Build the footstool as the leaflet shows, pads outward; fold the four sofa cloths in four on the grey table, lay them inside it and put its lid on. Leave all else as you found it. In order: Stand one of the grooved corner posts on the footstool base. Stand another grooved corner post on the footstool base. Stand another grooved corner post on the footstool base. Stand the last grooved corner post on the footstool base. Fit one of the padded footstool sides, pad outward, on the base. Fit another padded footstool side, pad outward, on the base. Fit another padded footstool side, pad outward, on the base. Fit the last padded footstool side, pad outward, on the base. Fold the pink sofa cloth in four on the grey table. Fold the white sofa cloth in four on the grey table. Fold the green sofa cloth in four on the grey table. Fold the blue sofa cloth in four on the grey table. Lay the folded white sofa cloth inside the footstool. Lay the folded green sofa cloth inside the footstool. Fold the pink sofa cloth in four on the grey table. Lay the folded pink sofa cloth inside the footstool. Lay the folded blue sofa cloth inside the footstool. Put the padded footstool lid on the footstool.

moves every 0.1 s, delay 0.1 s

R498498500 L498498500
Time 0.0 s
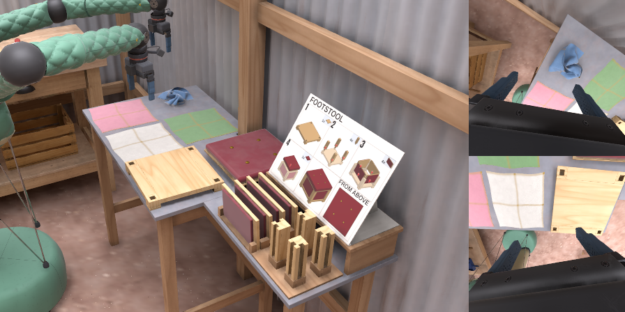C532 R414698681500600500570500428110e356623570 L411712836500600500570500428110e287673858

L495498500
L489498500
L479497501
L470496502
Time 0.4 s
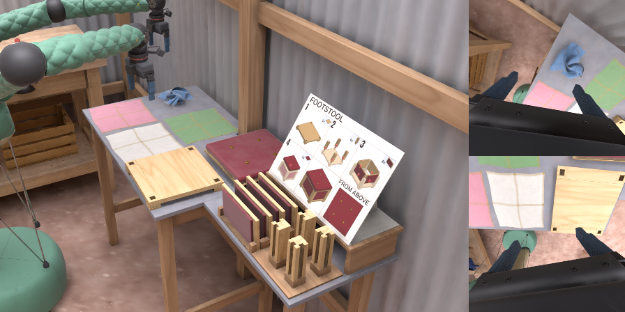C532 R414698681500600500570500428110e356623570 L407711836500600500570500428110e283673861

R498498500 L461495502
L454495503
L450494503
L450494502
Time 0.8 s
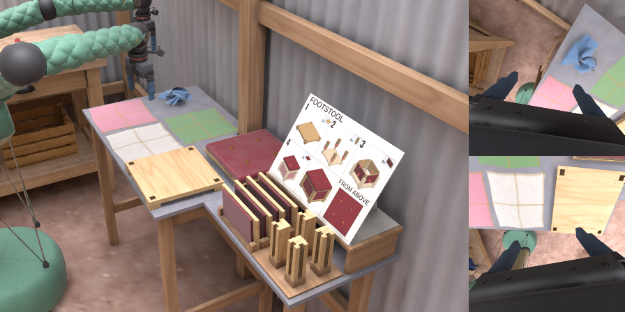C532 R413697681500600500570500428110e356623570 L389710837500600500570500428110e268674871

L450494502
L449494503
L450494503
L449494503
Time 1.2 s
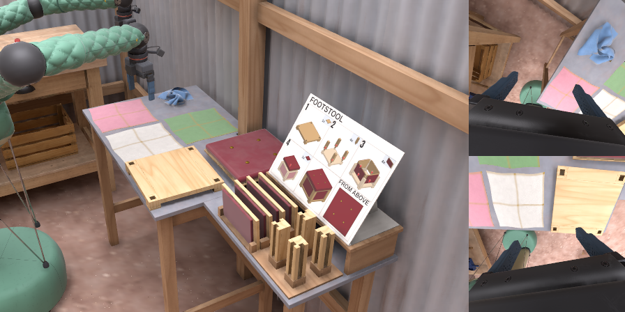C532 R414697681500600500570500428110e356623570 L368708838500600500570500428110e250675880

L449494503
L450494503
L450495502
L449495502
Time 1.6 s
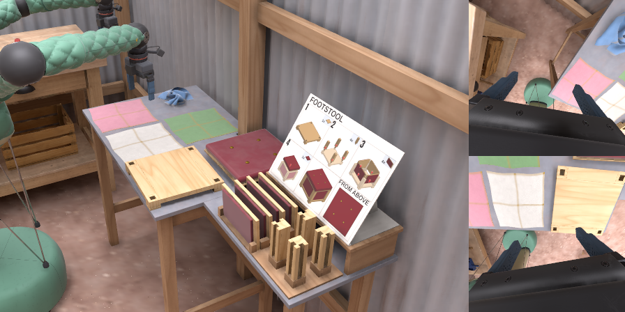C532 R414697681500600500570500428110e356623570 L347706839500600500570500428110e232675886

L450494503
L449494503e458499507
L450494503
L449494503
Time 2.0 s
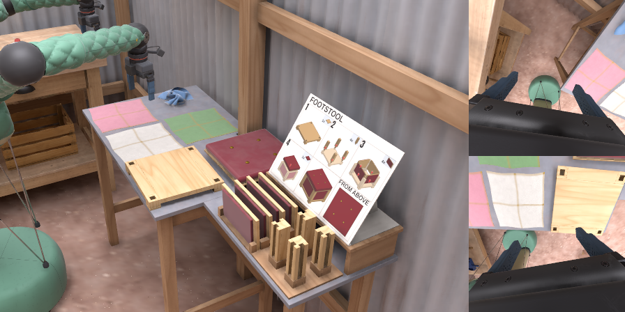C532 R414697681500600500570500428110e357623570 L326705841500600500570500428110e212675889

L449495503
L449495503
L450494503
L450494503e454500497
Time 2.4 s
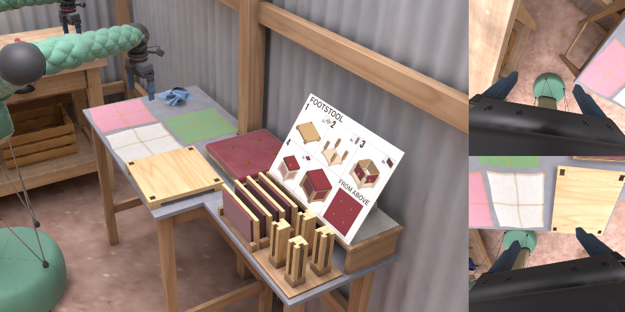C532 R414697681500600500570500428110e357623570 L304703842500600500570500428110e191676890

L454495503e455499496
L459496502
L468496502500500500500
L477497501
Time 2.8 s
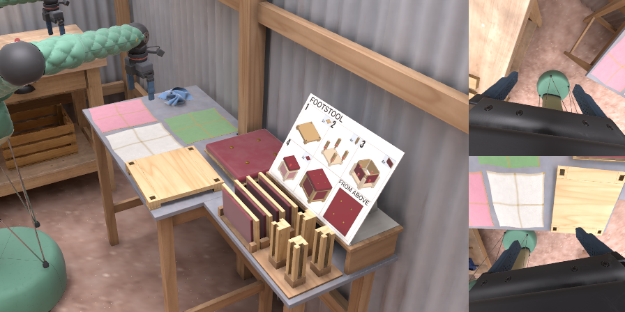C532 R413697681500600500570500428110e357623570 L288701843501600500570500428110e173676887

L487498501
hold
hold
hold
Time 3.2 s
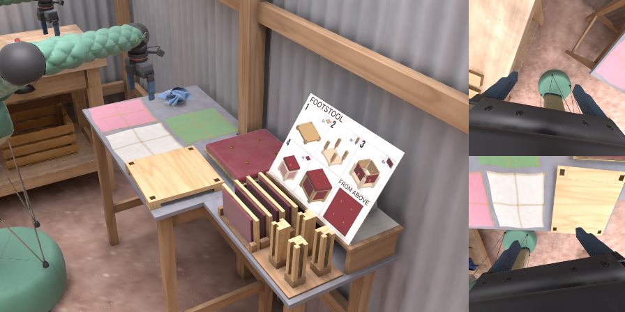C532 R414698681500600500570500428110e357623570 L285701843500600500570500428110e170676887

hold
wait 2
L497498500
hold
hold
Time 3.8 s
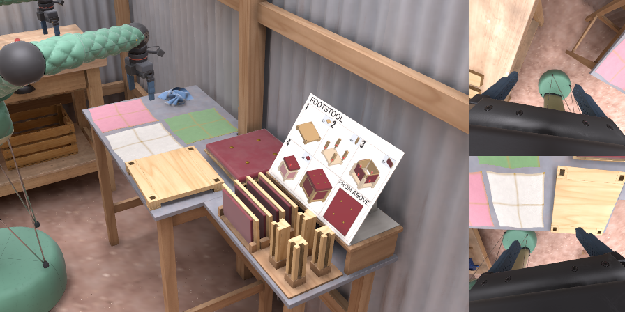C532 R414697681500600500570500428110e357623570 L284701843500600500570500428110e170676887

L498499500
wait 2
B500497499
B499493498
B498488498
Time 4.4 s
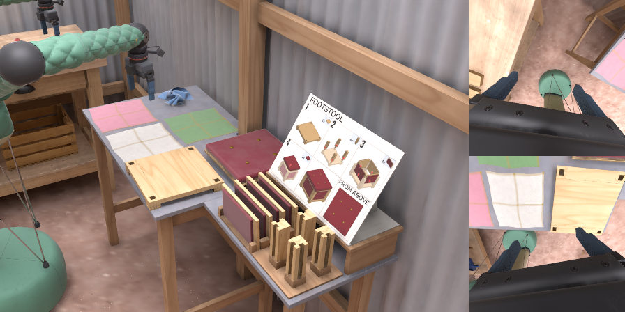C532 R414697680500600500569500428110e357623568 L285701842500600500569500428110e171676886

B497482497
B496477495
B495472493
B494467492
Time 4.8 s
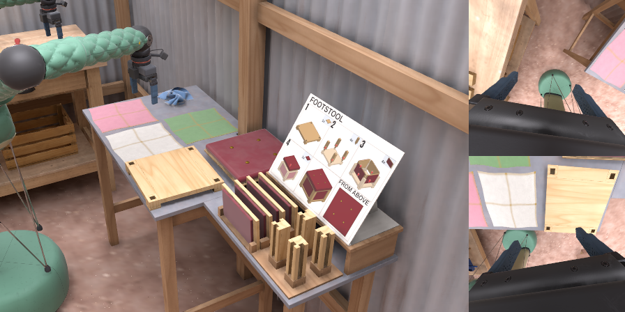C532 R419697670500600500568500427110e361623559 L293701833500600500568500427110e179676878

B493463492
B492459491
B492455490
B491452489
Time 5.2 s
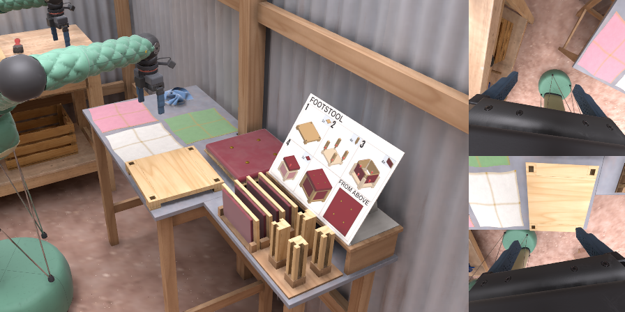C532 R428697650500600500566500425110e367623540 L306701817500600500566500425110e194676865

B491449488
B490444487
B489441487
B489441487
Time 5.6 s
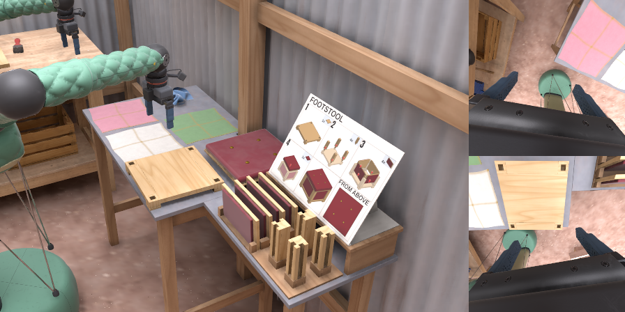C532 R439698623500600500564500423110e374623516 L323701794500600500564500423110e213676846

B489438486
B489436485
B489437486
B488435485
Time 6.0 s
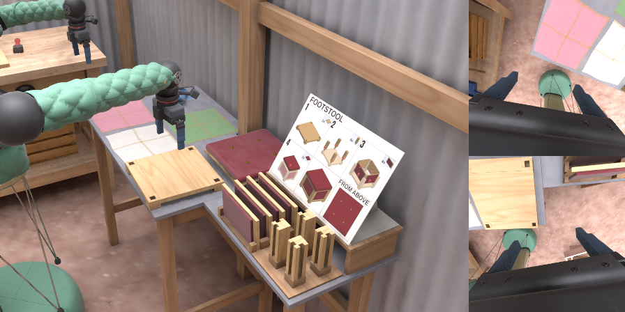C532 R451697591500600500560500420110e381623487 L342701767500600500560500420110e234676824

B488437486
B488437486
B488438486
B489439486
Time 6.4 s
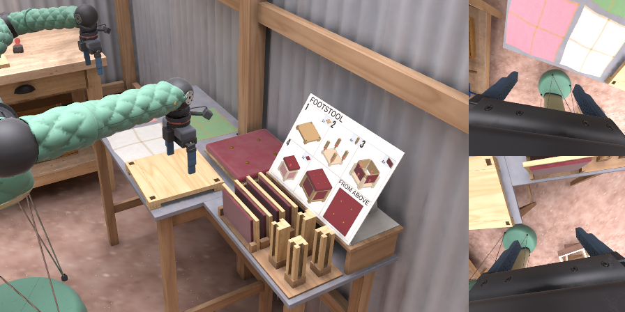C532 R461697559500600500557500418110e387623458 L360701739500600500557500418110e254676801

B490442487
B489442487
B490446488
B491451488
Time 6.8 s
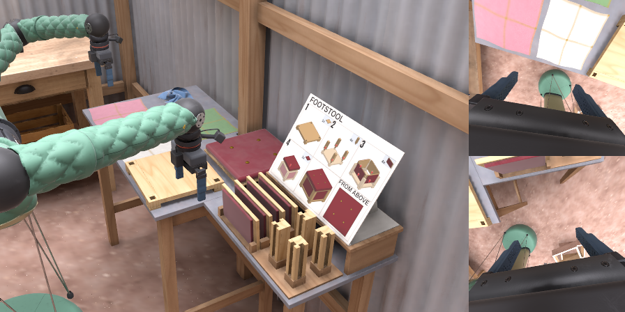C532 R470698529499600500554500416110e391623431 L375701713500600500554500416110e272676779

B492453489
B492457490
B493461491
B494465492
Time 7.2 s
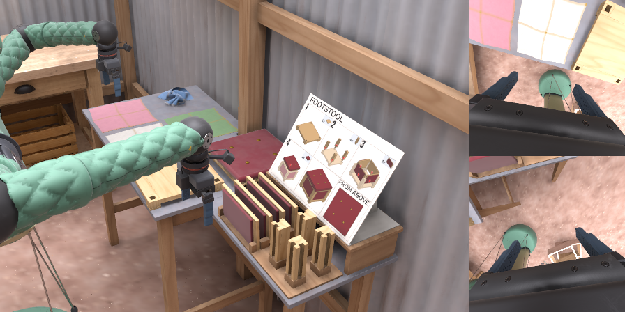C532 R475698506500600500551500414110e394623411 L386701693500600500551500414110e285676762

B495469493
B495475494
B496480496
B497485497
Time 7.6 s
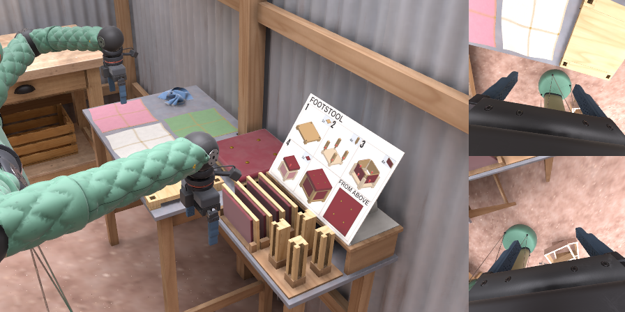C532 R478698492500600500550500413110e395623399 L393701681500600500550500413110e292676752

B498490498
B500495499
hold
hold
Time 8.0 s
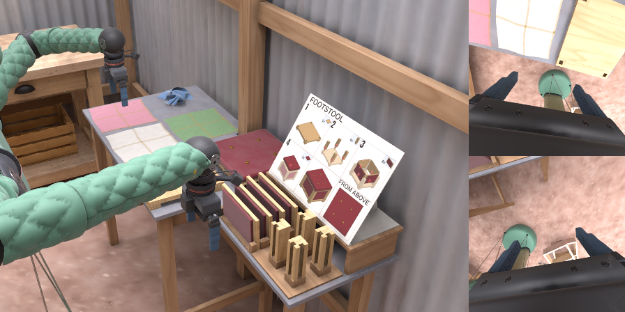C532 R479697489500600500549500413110e396623395 L394701678500600500549500413110e294676749

hold
hold
hold
hold
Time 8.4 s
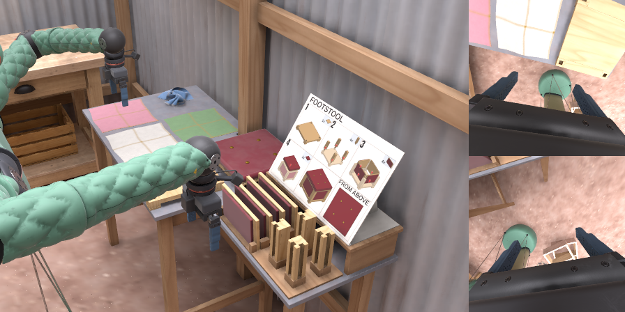C532 R478697489500600500549500413110e395623395 L394701678500600500549500413110e295676749

hold
hold
hold
R503500504 L497499503499500499500
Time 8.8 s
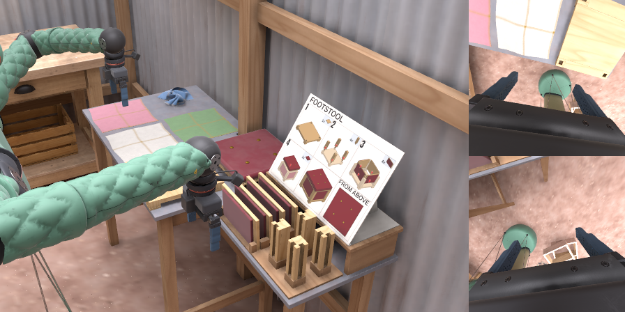C532 R479698489500600500549500413110e396623395 L394701678500600500549500413110e294676749

R508501509500500500495 L495500505498500498500
R516503515 L493502509496500497500
R522505520500500500494 L492502512495500496500
R523507522e542519512 L491502513494499495500
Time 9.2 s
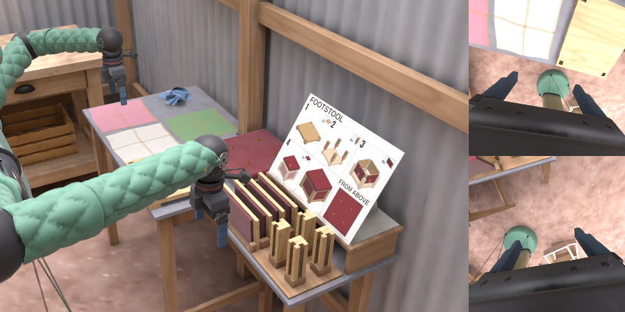C532 R486699495499600500549500413100e406627399 L392702682504600495549494413110e286678749

R524506521e539514515 L490502513494499495500
R524506521500500499496e534497522 L490501513495500495500
R524505523e530478531 L490501513494500495500
R526505524e530475535 L489502514494499495500
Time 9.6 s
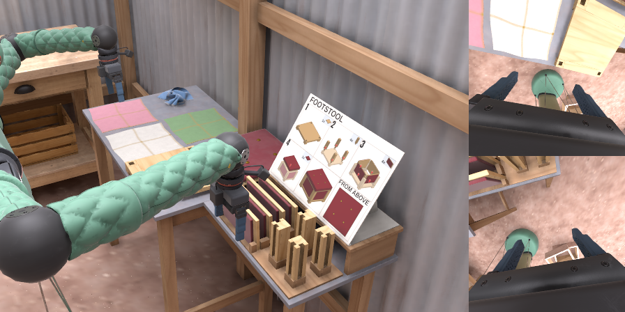C532 R497703504499600499549500413096e419626406 L389703687511598487549483414110e273680748

R529507526501500499495e532479538 L489503516493499494500
R532508528 L489503517493500493500
R534508530501501499495 L488502518492500493500
R535509531 L487502518492499493500
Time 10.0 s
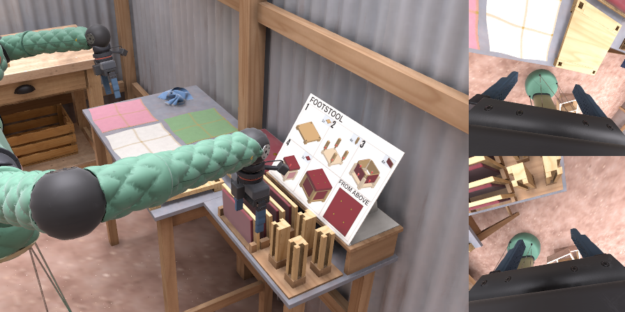C532 R511707516500600500549500413086e432619422 L384704694520595477547469417110e256682745

R535509531500500500496 L487502518492499493500
R537509532 L487502518492499493500
R536509531500500499495 L487502518492500493500
R537510531 L487502518492500493500
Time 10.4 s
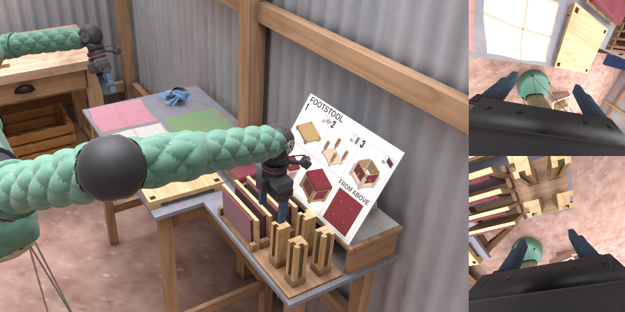C532 R526711530499600499548500412077e446615440 L379706702530589466544455422110e240682740

R537509531501500499495 L487502518492499493500
R536508530 L488502518492499494500
R534508529501500499497 L488501517492500494500
R530507525 L489501513493500494500
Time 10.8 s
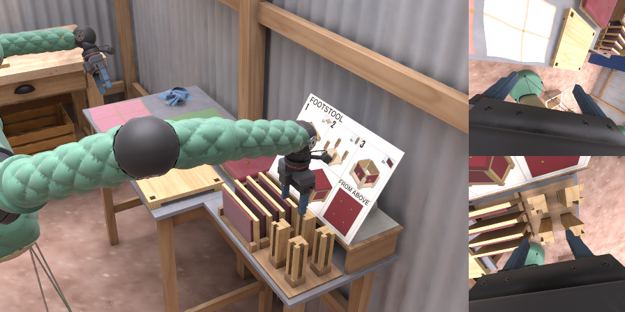C532 R542716543499600500548500412069e457617458 L374707710538581455540442429110e228680734

R525506520500500499500 L491500511495499495500
R517503513 L494500507497499497500
R510501507 L496499503498500498500
Re506501514
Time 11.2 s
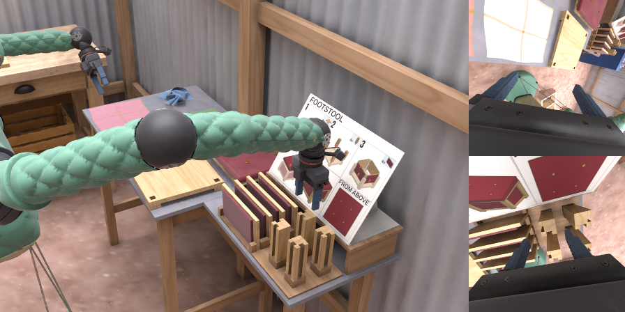C532 R550718550500600500548500412069e463620468 L371708714543576451537436433110e222679731

R501499499 L499498499
hold
hold
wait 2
R499498497 L501498498
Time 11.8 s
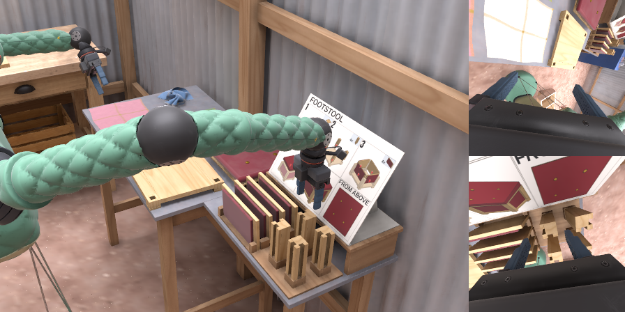C532 R550718550500600500548500412069e463619469 L371708714543576451537436433110e222679731

L501497497
R499498497
L500498498
hold
